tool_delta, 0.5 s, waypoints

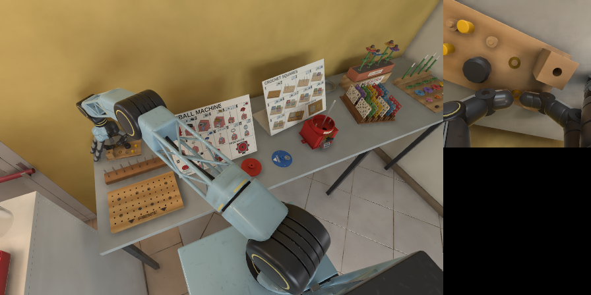R -559 909 699, 0 100 0, -83 0 -56, 7, tips 0 -17 158, 30 110 169, 0 13 160, -30 112 167. Base. Camera 920, 0 80 60, 100 0 0

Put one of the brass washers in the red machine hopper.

R500500486500500500493t500502499i500500499m500495498r500498501 B500500500
